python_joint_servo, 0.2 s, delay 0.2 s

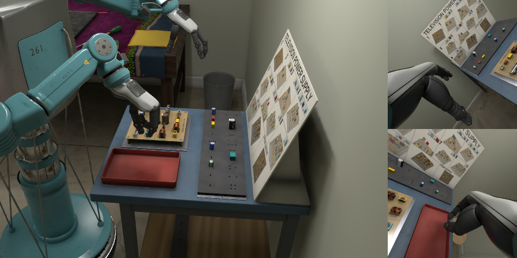R joints 63 33 -60 116 31 -101 70, 508 -145 124, 0 0 -100, 99 -16 0, 2, tips 15 34 124, 16 59 125, 6 44 74. L joints 47 51 -30 128 45 -97 47, 471 261 169, 0 0 -100, -100 0 0, 96, tips 15 12 123, 21 -106 124, 4 -106 125. Torso joints 318. Base. Camera 853 -845 654, -25 79 -56, 95 31 2
right.servo_j([1.102, 0.582, -1.041, 2.025, 0.541, -1.755, 1.230])
right.gripper.move(0.002)
right.move_thumb(0.015, 0.034, 0.124)
right.move_index(0.016, 0.059, 0.125)
right.move_middle(0.006, 0.044, 0.074)
left.servo_j([0.820, 0.892, -0.521, 2.237, 0.786, -1.693, 0.822])
left.gripper.move(0.096)
left.move_thumb(0.015, 0.012, 0.123)
left.move_index(0.021, -0.106, 0.124)
left.move_middle(0.004, -0.106, 0.125)
torso.move(0.318)
base.move(0.000, 0.000, 0.000)

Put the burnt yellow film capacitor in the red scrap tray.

right.gripper.move(0.004)
right.move_thumb(0.015, 0.033, 0.124)
right.move_index(0.016, 0.061, 0.125)
right.move_middle(0.006, 0.044, 0.075)
base.move(0.001, -0.039, 0.186)
